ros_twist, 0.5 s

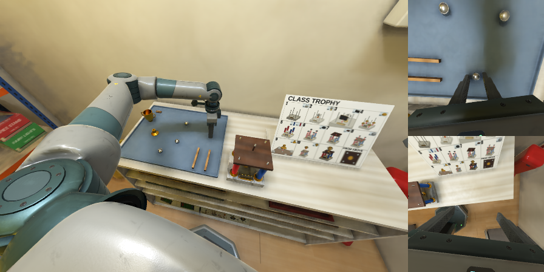R 527 -372 355, 0 0 -100, 0 -100 0, 128. L 607 249 30, 0 0 -100, 89 45 0, 39. Head 28 49. Camera 125 36 605, 58 31 -75, 47 -88 0

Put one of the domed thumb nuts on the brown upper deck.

right_twist: {linear: {x: 0.000, y: 0.000, z: 0.000}, angular: {x: 0.00, y: 0.00, z: 0.00}}
right_gripper: {position: 0.128}
left_twist: {linear: {x: 0.000, y: -0.001, z: -0.004}, angular: {x: -0.01, y: 0.00, z: 0.02}}
left_gripper: {position: 0.000}
head: {pan: 0.00, tilt: 0.00}
